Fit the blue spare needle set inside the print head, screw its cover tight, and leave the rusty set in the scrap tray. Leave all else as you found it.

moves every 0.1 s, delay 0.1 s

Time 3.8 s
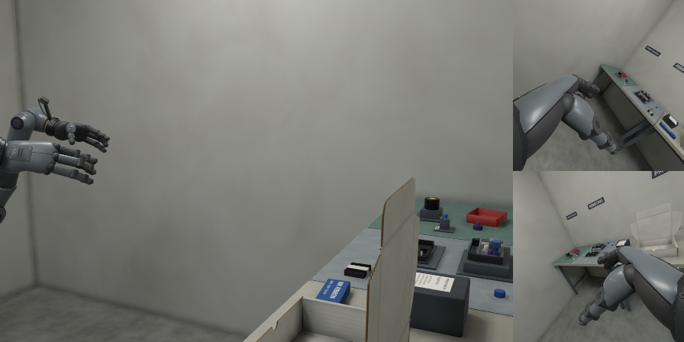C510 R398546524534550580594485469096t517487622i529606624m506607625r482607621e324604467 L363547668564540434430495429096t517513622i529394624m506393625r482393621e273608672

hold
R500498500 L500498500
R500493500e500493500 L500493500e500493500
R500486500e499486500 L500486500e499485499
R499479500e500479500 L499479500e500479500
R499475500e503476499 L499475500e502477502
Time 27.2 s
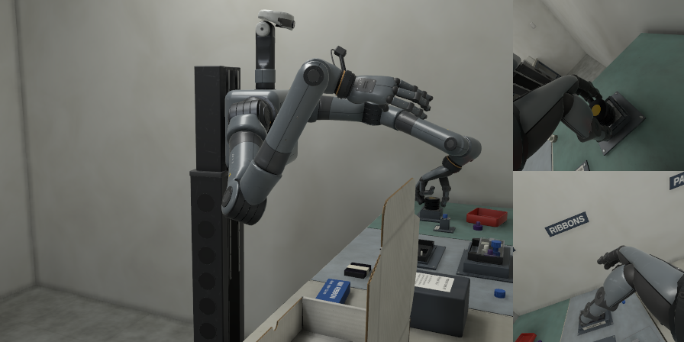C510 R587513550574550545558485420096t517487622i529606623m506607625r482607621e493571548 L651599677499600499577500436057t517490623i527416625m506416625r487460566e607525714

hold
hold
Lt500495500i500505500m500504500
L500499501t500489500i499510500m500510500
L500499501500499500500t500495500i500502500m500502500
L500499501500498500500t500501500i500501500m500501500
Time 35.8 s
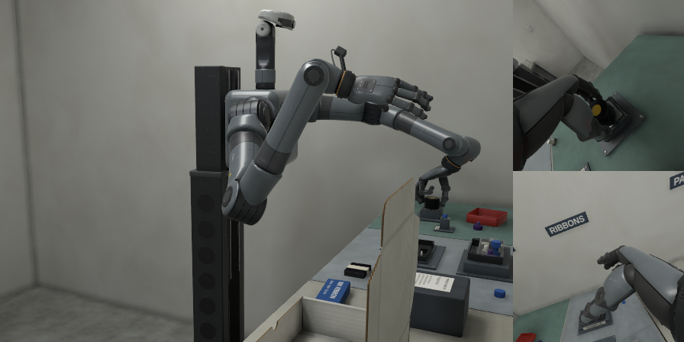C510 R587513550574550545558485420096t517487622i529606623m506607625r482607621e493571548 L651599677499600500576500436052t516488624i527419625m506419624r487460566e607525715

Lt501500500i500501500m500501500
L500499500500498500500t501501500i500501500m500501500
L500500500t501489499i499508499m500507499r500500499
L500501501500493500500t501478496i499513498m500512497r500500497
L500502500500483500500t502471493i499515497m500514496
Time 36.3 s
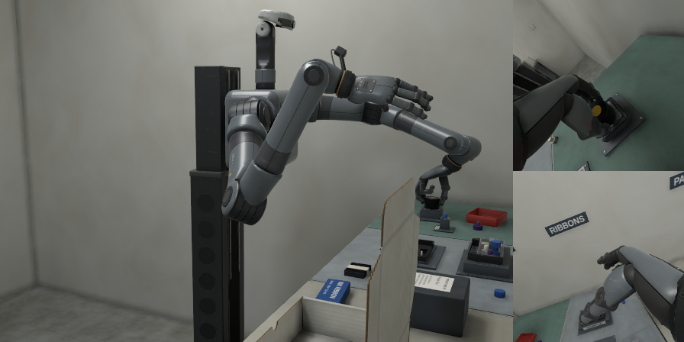C510 R587513550574550545558485420096t517487622i529606623m506607625r482607621e493571548 L651599678499600500579500439042t517483624i526424625m506425624r487460566e607525715

L500503500500470500500r500500497
L500503500500459499500t503472493i499516497m500514496r500500497
L499503500500452500500t503473493
L499502500500449500500t503475494i499515497m500513497r500500497
L500502500500448500500t503477495i499513498m500511498r500500497
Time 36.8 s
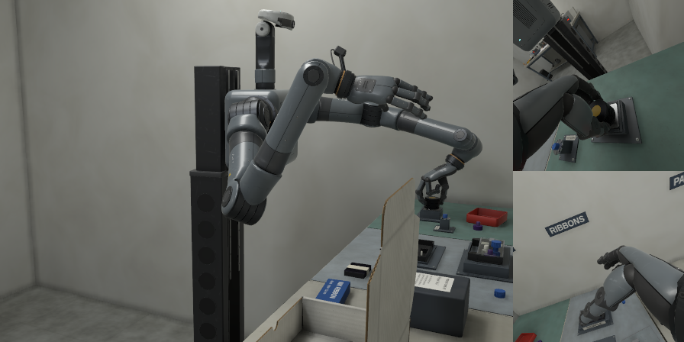C510 R587513550574550545558485420096t517487622i529606623m506607625r482607621e493571548 L652599678500600500600500503040t516482623i526425625m506426624r487460561e606527718

L500503500500449500500t503478496i499512498m500510498
L500502500500449500500t503480496i499511498m500509498r500499498
L500502500500449500500t503481496i499510498r500499498
L500502501500449500500t502482496m500508498
L500502501500449500500t502482497i499509499r500499499
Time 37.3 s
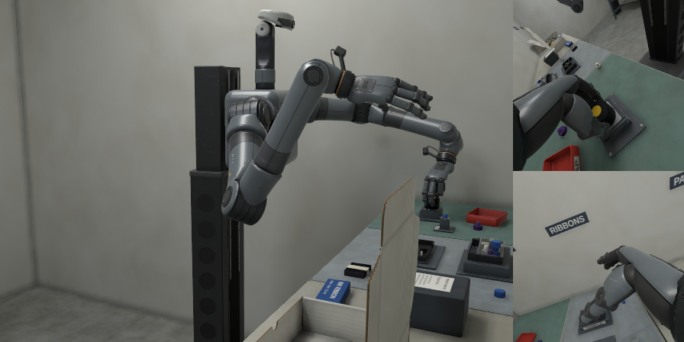C510 R587513550574550545558485420096t517487622i529606623m506607625r482607621e493571548 L652598678499600501555500584041t517483624i526425625m506426624r487459558e600526740

L500502501500449499500t502480496i499510498
L500502501500449499500t502479496i499511498m500509498r500498499
L500503502500450499500t502478496
L499504503502457495500
L495507504505464494500
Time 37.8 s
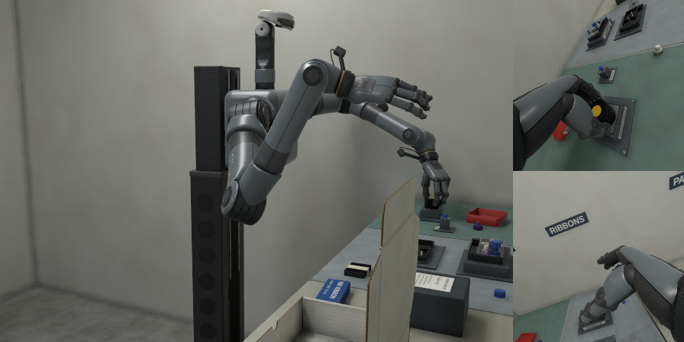C510 R587513550574550545558485420096t517487622i529606623m506607625r482607621e493571548 L652598678500600501465499594041t517483624i526425624m506426624r486457556e587517757

L498504504506462494500
L499502502501448498500
L500502499493433503500t502481496m500511497
R501500501 L500502499491433502500
L500503499496442499500
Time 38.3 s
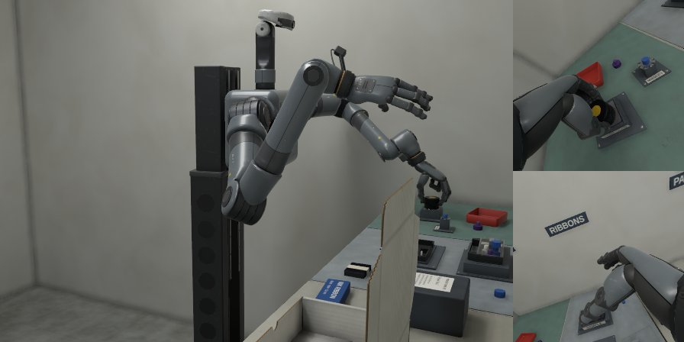C510 R587513550574550545558485420096t517487622i529606623m506607625r482607621e493571548 L652598678499600501403499525041t517482624i526424624m506425624r486457556e585521761

R500500499 L500503498500448499500
L500502498501449500500
L500502499501450501500
L500502499501449500500
L499502499501449500500
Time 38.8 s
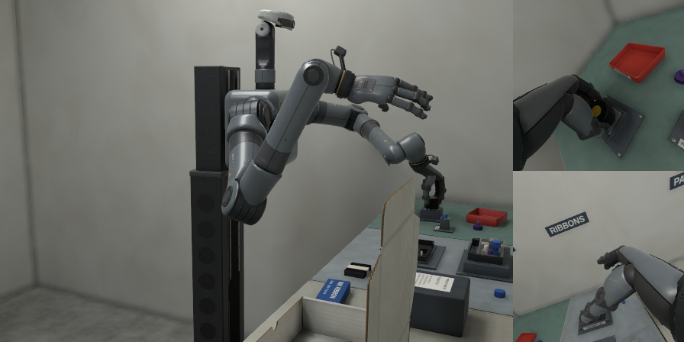C510 R587513550574550545558485420096t517487622i529606623m506607625r482607621e494571548 L652598678500600498425499434041t517483624i526425624m506426624r486457556e595533747

L499502498500452500500
L499502499500460500500
L499502499501471500500
L499502499501486501500
hold
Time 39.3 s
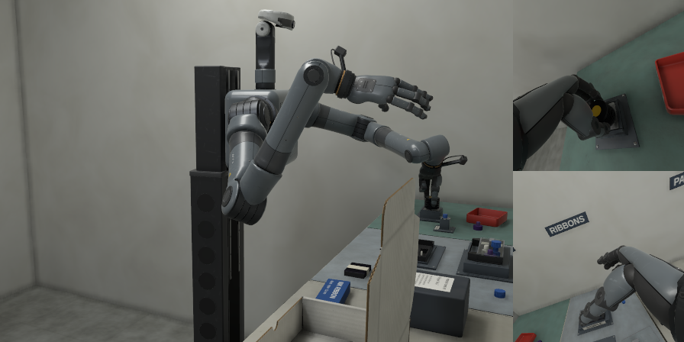C510 R587513550574550545558485420096t517487622i529606623m506607625r482607621e493571548 L652598678501600499487499401041t517483624i526425624m506426624r486457556e601542731

Lt503479496m500509498
hold
L500500500500500500500
hold
hold
hold
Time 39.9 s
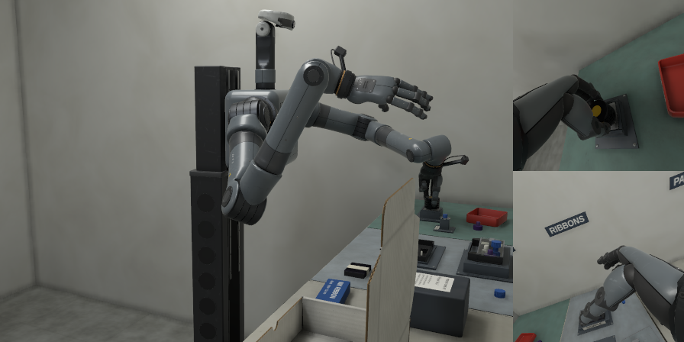C510 R587513550574550545558485420096t517487622i529606623m506607625r482607621e493571548 L651598678501600499489499401041t517483624i526425625m506426624r486457556e601541730

L500501499500501500500t501485498i499508499m500507499
L500502499t500496500i500502500m500502500e501495500
L500502499500502500500t500501500i500499500m500499500e501492502
L500502499500505500500t500501500i500499500m500499500e502490502
L500502499500523500500t500502500i500498500m500498500e499484514
L500501499500542500500t500502500i500498500m500498500
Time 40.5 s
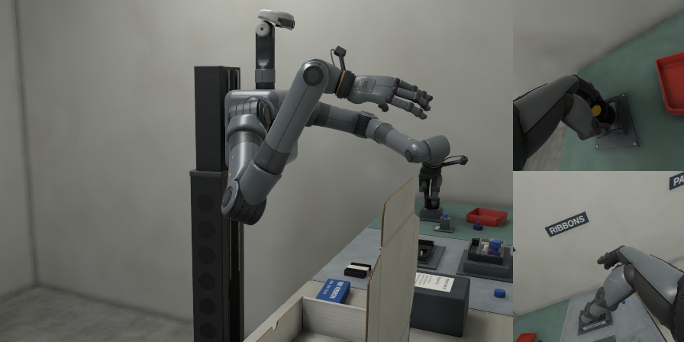C510 R587513550574550545558485420096t517487622i529606623m506607625r482607621e493571548 L651599678501600500484500401044t517484624i526423625m506424625r486457556e602538730

L500500500500550500500t500506500i501494500m500494500r500501502
L499499500500552500500i501494500m500493500r500501505
L499500500500552500500i500496500r500501505
L500500501500552500500m500498500r500501505
L500500501499551500500r500501505
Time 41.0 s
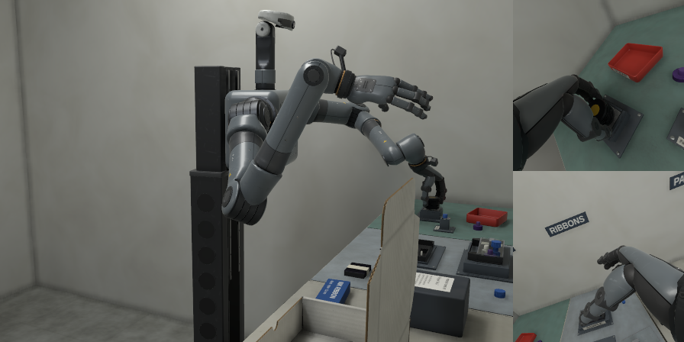C510 R587513550574550545558485420096t517487622i529606623m506607625r482607621e494571548 L651599677501600500413501450057t517490624i527417625m506416625r487458560e595530748

L500500501499551500500r500501504
L500500501500551500500r500501504e480479521
L500499500499550500500r500501502
L501499500499543501500
L502499501499535501500e500479498
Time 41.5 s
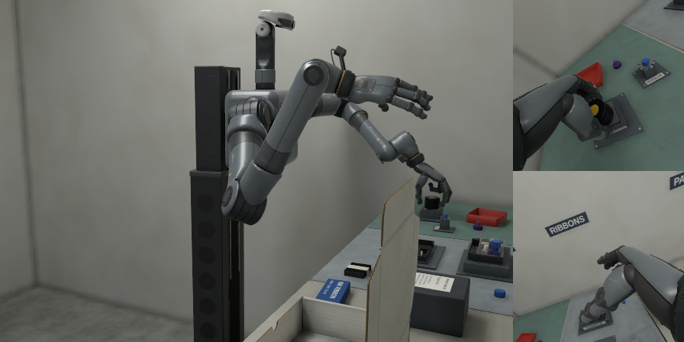C510 R587513550574550545558485420096t517487622i529606623m506607625r482607621e494571548 L651599677501600500410500544058t517490624i527417625m506416625r487460566e584520761

L502499501499531500500e506472490
L502498501499528499500
L502499501500526499500
L501500501501525500500
L500500500501525501500
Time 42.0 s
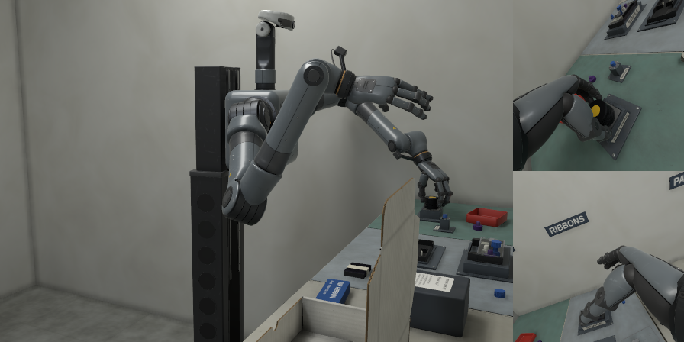C510 R587513550574550545558485420096t517487622i529606623m506607625r482607621e494571548 L652599678501600499450501586058t517490624i527417625m506416625r487460567e586509757

L499500500501529501500
L499501500500535500500
L499500499500540500500e516518483
L499500499500546501500
L500500499500551501500e524519464
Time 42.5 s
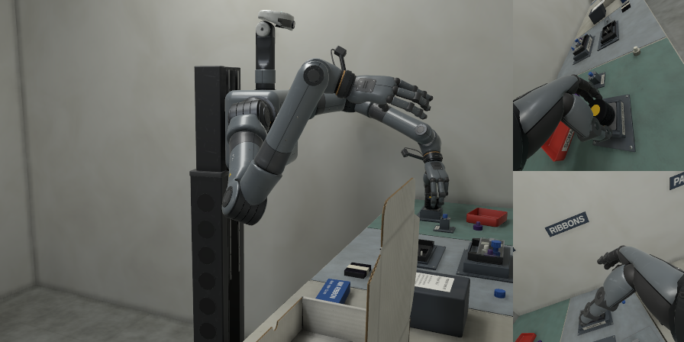C510 R587513550574550545558485420096t517487622i529606623m506607625r482607621e494571548 L652599678501600500507500600058t517490624i527417625m506416625r487460567e592516752

L500501500500552501500
L500500500501552500500
L500500500501552500500e517511454
L500500500501552500500
L500500500502552499500e511504458
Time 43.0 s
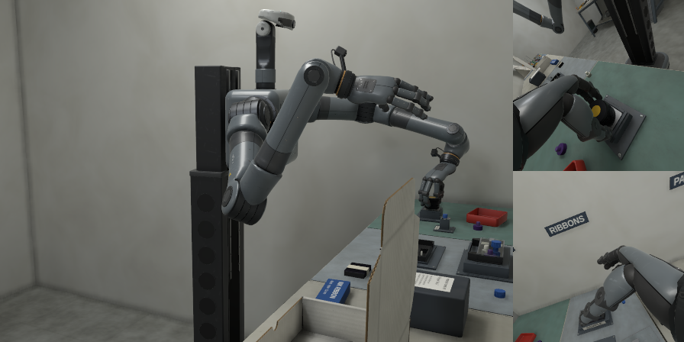C510 R587513550574550545558485420096t517487622i529606623m506607625r482607621e493571548 L651599677500600498586501550058t517491624i527417625m506416625r487460567e603525730

L500500501502551499500
L501499501501547499500
L501499501501539500500
L501499500502523499500
L500500500501508499500
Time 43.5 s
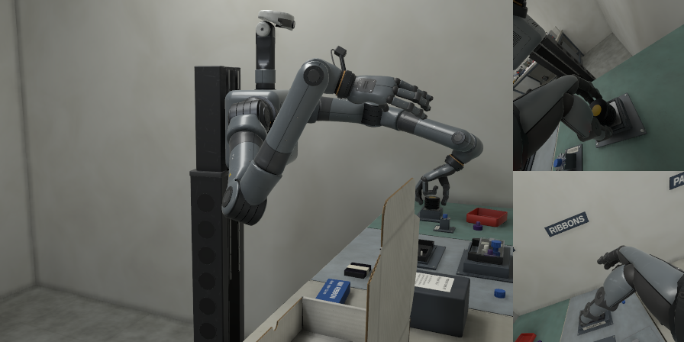C510 R587513550574550545558485420096t517487622i529606623m506607625r482607621e493571548 L651599677499600498594500465058t517490624i527417625m506416625r487460567e606527716

Le501495498
hold
hold
Lt500497500i500503500m500503500
Lt500492500i499508500m500508500
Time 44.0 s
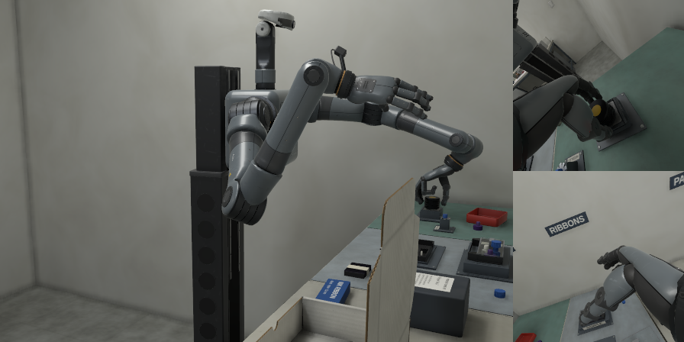C510 R587513550574550545558485420096t517487622i529606623m506607625r482607621e493571548 L651599677500600499591500459058t517490624i527417625m506416625r487460567e607525715

L501499500500499500500t500499500i500501500m500501500
L501499501500498500500t500492499i500503499m500504499r500500499
L500499501500498500500t500499500i500503500m500503500r500500501
Lt500496500i500505500m500505500r500500501
L500499500500497500500t500502500i500501500m500504500
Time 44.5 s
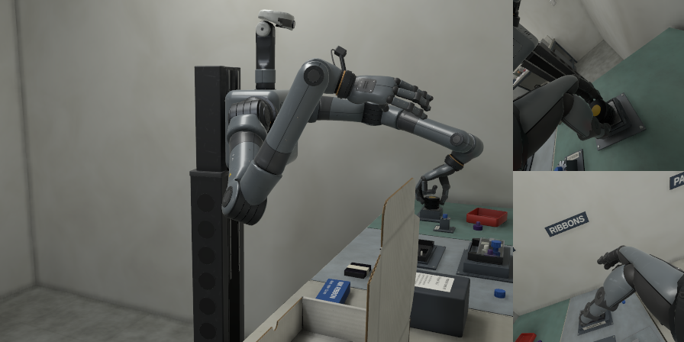C510 R587513550574550545558485420096t517487622i529606623m506607625r482607621e494571548 L652598678500600499592500461046t517484623i526422625m506423624r487460567e607525715

L500500500500488500500t501491499i500503500r500500499
L500502500500477500500t501480497i499508499m500507498r500500497
L500502500500464500500t502470493i499513498m500512496
L500503501500455500500i499513497r500500497
L499503500500451500500t503471492i499516497m500514496r500500497
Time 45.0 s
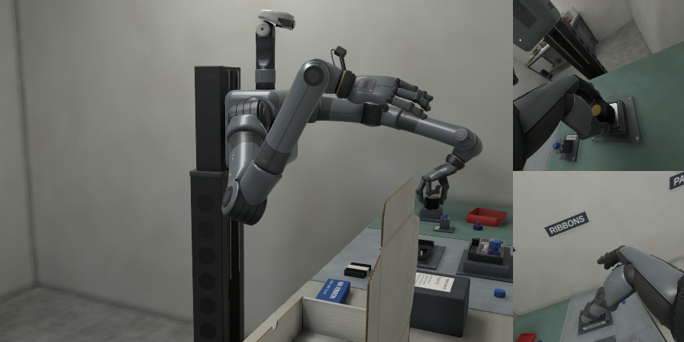C510 R587513550574550545558485420096t517487622i529606623m506607625r482607621e493571548 L652598678500600500600500502041t516481623i526424625m506425624r487460565e606527718

L499502500500450500500t504472493i499515497r500500497
L499502500500450500500t504473493m500513497r500500497
L499502500500450500500t504475494i499513498m500512497r500500497
L499502500500450500500t504476494i499512498m500511497
L500502500500450500500t504477495m500510498r500499497
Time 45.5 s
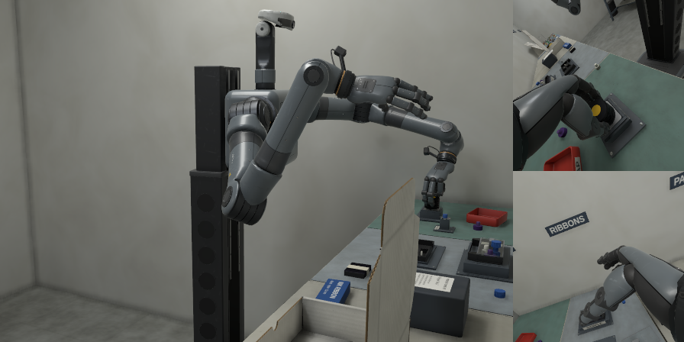C510 R587513550574550545558485420096t517487622i529606623m506607625r482607621e494571548 L652598678500600501557499582041t516482623i526424624m506425624r487460560e600525739

L500502500500451500500t503478495i499511498
L500502500501450500500t503479496m500509498
L500503500501450500500t502479496r500499499
L500503502501455496500i499510499
L496506503503464494500m500508498r500499499
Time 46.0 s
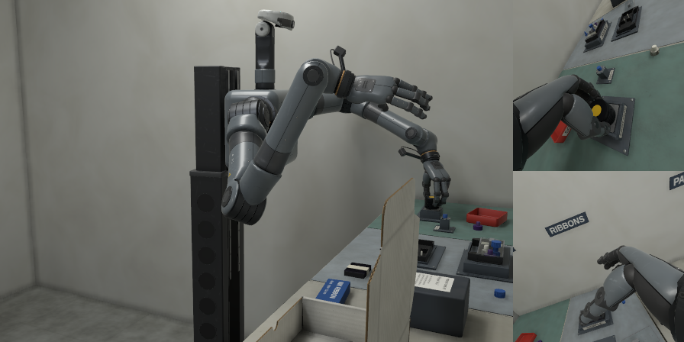C510 R587513550574550545558485420096t517487622i529606623m506607625r482607621e493571548 L652598678499600502468498595041t517482624i526424624m506425624r487458557e588516756

L497505504505465493500r500499499
L499502502503454497500t502480496i499511498m500509498
L500501498495438502500
R501500501 L501502498492434502500
R501500501 L501503498495442500500
